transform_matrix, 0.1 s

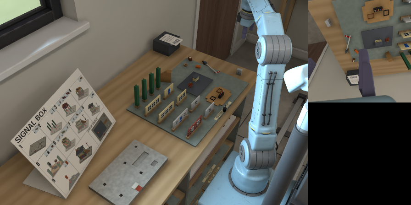R 318 -352 330, 0 0 -100, 0 100 0, 72. Base. Camera -74 863 1062, 43 -60 -68, -82 -58 0
matrix: -1.000 0.000 0.000 0.318 0.000 1.000 0.000 -0.352 0.000 0.000 -1.000 0.330; gripper: 0.072
base: 0.000 0.000 0.000

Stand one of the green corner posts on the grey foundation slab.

gripper: 0.032
